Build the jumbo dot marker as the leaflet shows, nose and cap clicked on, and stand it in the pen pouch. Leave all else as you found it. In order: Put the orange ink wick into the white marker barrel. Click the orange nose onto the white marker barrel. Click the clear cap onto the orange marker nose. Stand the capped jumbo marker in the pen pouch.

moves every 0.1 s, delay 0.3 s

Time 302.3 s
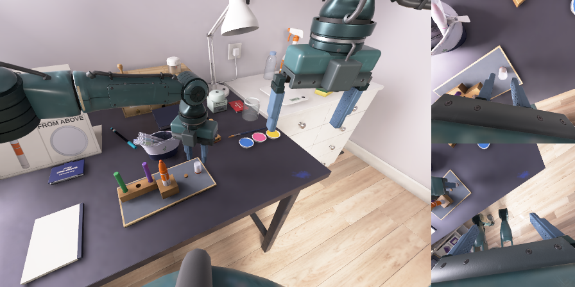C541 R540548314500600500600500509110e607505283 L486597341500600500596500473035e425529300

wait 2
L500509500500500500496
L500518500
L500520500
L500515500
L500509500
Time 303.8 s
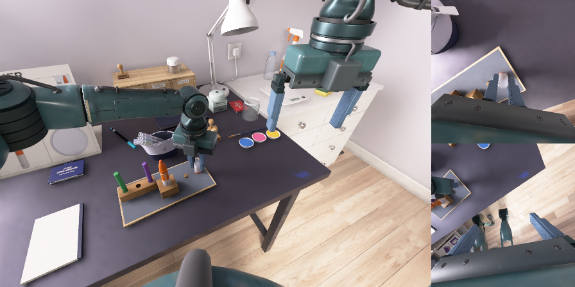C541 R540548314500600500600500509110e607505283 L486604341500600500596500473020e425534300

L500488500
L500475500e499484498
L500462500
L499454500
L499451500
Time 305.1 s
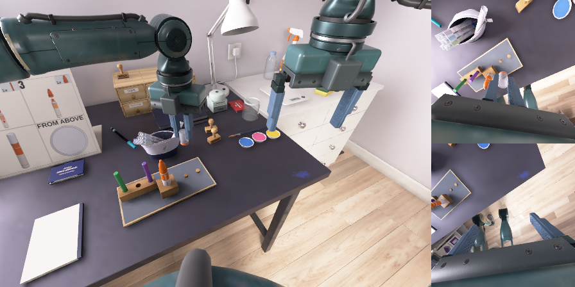C541 R540548314500600499600500509110e607505283 L480570336500600501596500473020e415515293

L490511492
L496514496
L499514499
L500509500
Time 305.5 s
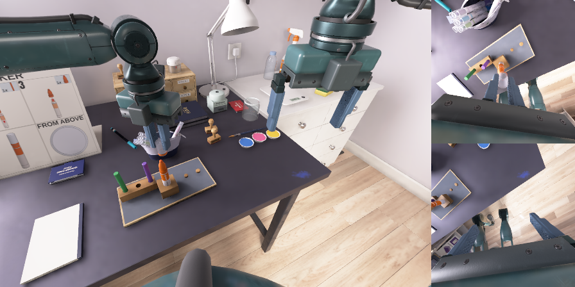C541 R540548314500600499600500509110e607505283 L468570326500600501596500473020e403515287

hold
hold
hold
hold
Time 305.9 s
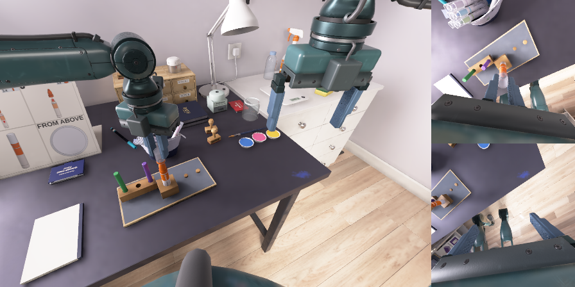C541 R540548314500600499600500509110e607505283 L467575325500600500596500473020e401518287

hold
L500503500
L500507500
L500510500
L500511500
L500511500
L500510500
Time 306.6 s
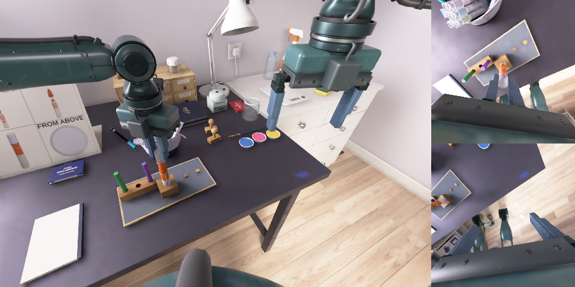C541 R540548314500600500600500509110e607505283 L467576325500600500596500473020e401519287

L500509500
L500510500
L500511500
L499512500
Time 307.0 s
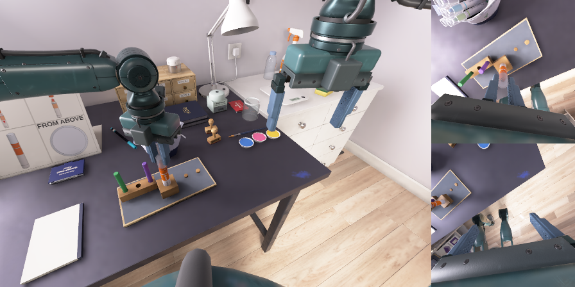C541 R540548314500600500600500509110e607505283 L467581325500600500596500473020e401521288

L499512500
L499513500e499502500
hold
hold
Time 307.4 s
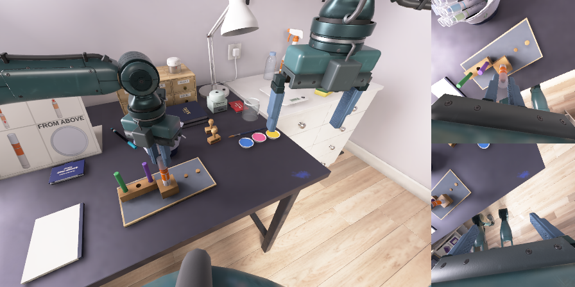C541 R540548314500600500600500509110e607505284 L467582325500600501596500473020e401522288

L499507499
L499501499
L499495500
L500491500
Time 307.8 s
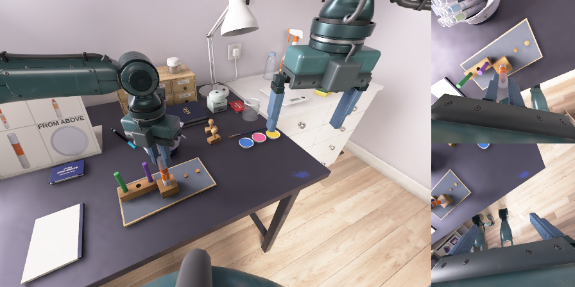C541 R540548314500600500600500509110e607505284 L467582325500600501596500473020e401521288

L500490500
L500493500
L500497500
hold
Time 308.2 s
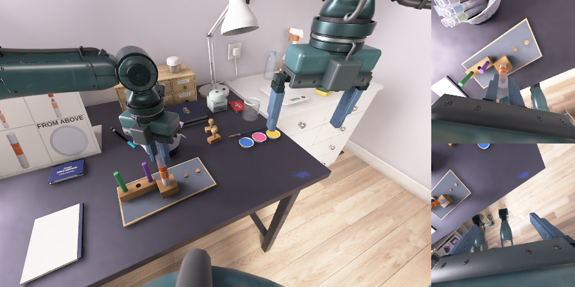C541 R540548314500600499600500509110e607505283 L467580325500600500596500473020e401520288

hold
L500488500
L500475500
L500462500
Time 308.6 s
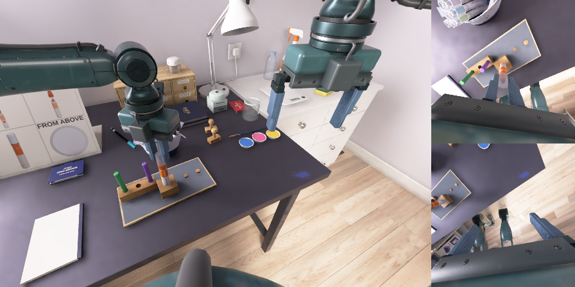C541 R540548314500600500600500509110e607505283 L467579325500600500596500473020e401519287

L500455501e505479495
L499454506e508478496
L499460513e511483499
L497472525e515491504
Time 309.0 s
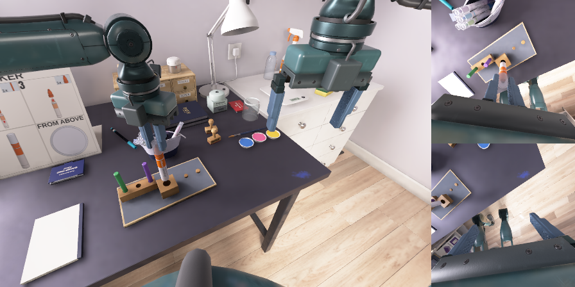C541 R540548314500600499600500509110e607505283 L467567325500600500596500473020e402516286

L495483536e519497509
L493493545e522502513
L493498549e527505516
L493501550e532507517
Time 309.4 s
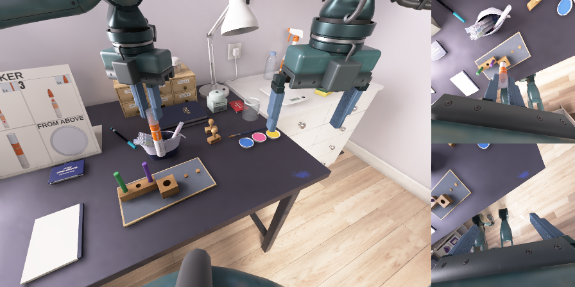C541 R540548314500600499600500509110e607505283 L466551332500600500596500473020e406508286

L494502549e537508516
L494502542
L495503533
L497508521
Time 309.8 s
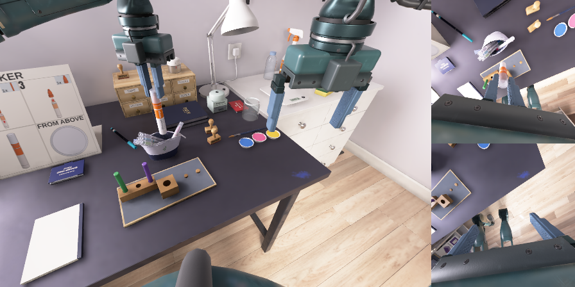C541 R540548314500600500600500509110e607505283 L463550353500600499596499473020e418510292

L499513512
L499510506
L499504502
hold
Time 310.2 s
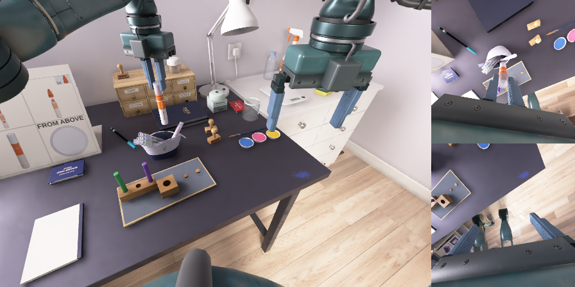C541 R540548314500600500600500509110e607505283 L461552365500600500596500473020e432514297

hold
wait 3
L498512501
L497524502
L497532502
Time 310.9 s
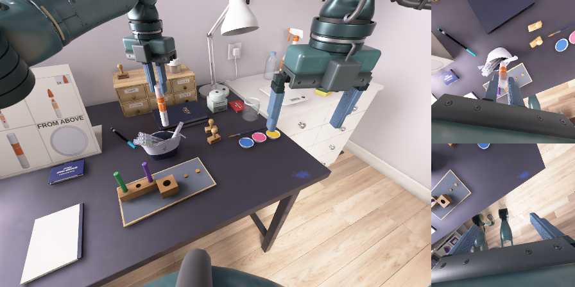C541 R540548314500600500600500509110e607505283 L461554366500600500596500473020e432516298

L499531501
L502527500e494509501
L505523500
L506520500
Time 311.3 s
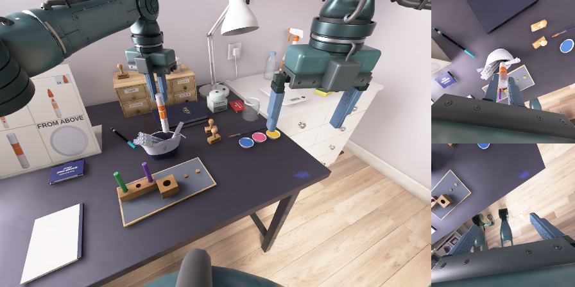C541 R540548314500600499600500509110e607505283 L460563366500600500596500473020e429519299

L506519500
L504518500
L502518500
L501517500
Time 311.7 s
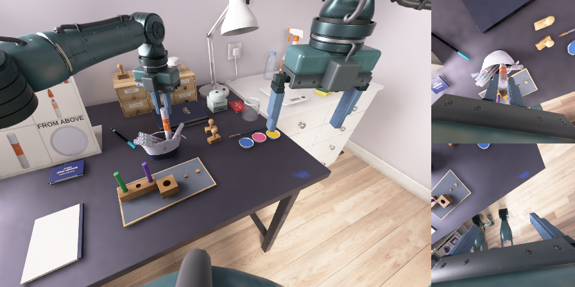C541 R540548314500600500600500509110e607505283 L461572367500600500596500473020e428524299

L500516500
L500510500
hold
hold
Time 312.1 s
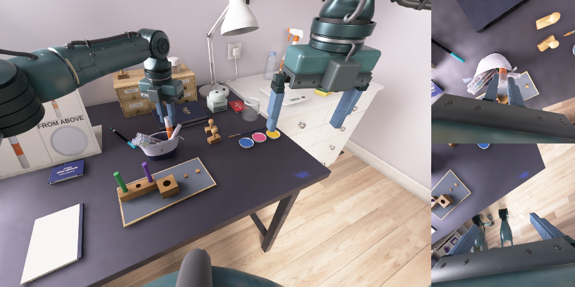C541 R540548314500600500600500509110e607505283 L463580367500600500596500473020e427528300

hold
hold
L500501500
L500502500500500500510
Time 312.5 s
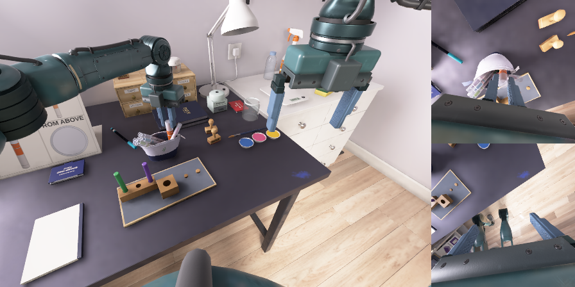C541 R540548314500600500600500509110e607505283 L463584367500600500596500473020e427529300

L500502500
hold
hold
L500498500
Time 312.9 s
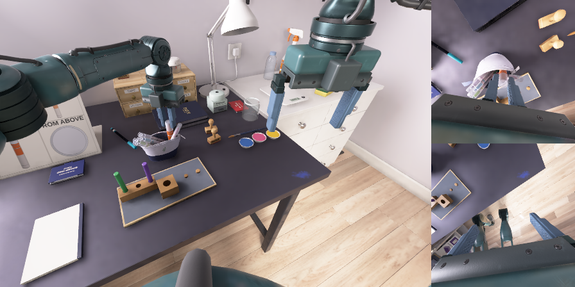C541 R540548314500600500600500509110e607505283 L463584367500600500596500473020e427529300

L500486500
L500471500
L499462496e500479496
L498461489e493476493
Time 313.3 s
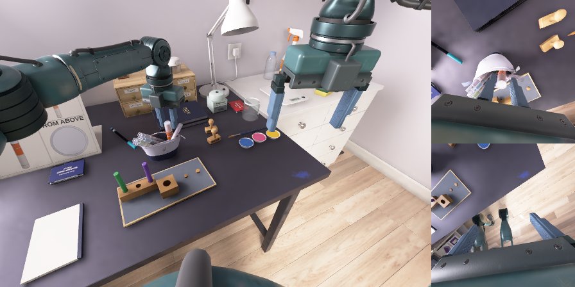C541 R540548314500600500600500509110e607505283 L463584367500600500596500473030e427529300

L496466476
L495473466
L494480465
L495486471
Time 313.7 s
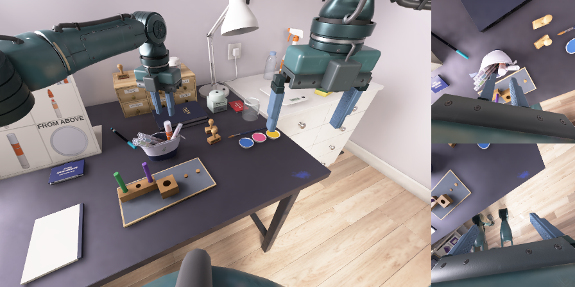C541 R540549314500600499600500509110e607505283 L462570364500600500596500473030e426521298

L498493483
hold
L500500499
L500500500
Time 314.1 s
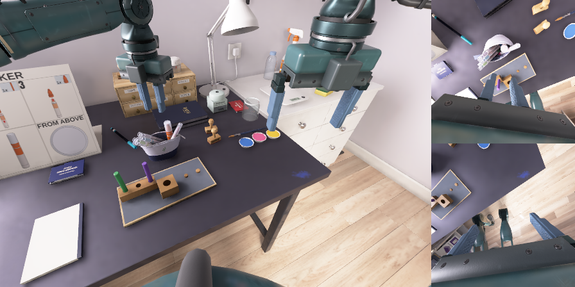C541 R540548314500600499600500509110e607505283 L460560351500600501596500473030e413515292

hold
hold
hold
hold
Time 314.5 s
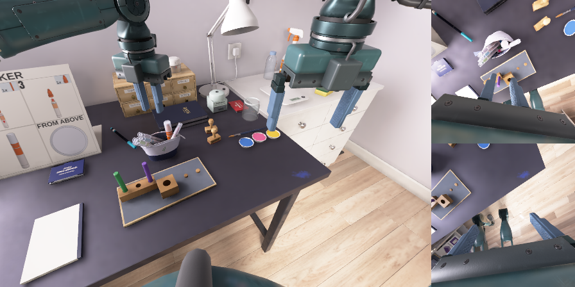C541 R540548314500600499600500509110e607505283 L460559349500600500596500473030e412515292

hold
hold
hold
hold
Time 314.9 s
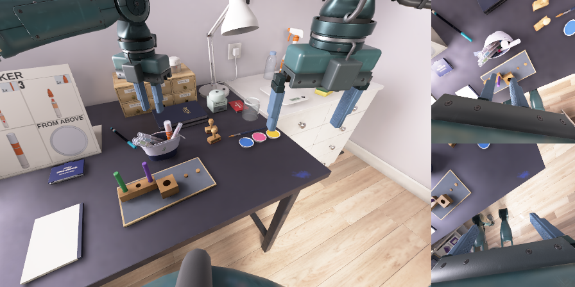C541 R540548314500600500600500509110e607505283 L460559349500600500596500473030e412515292

done
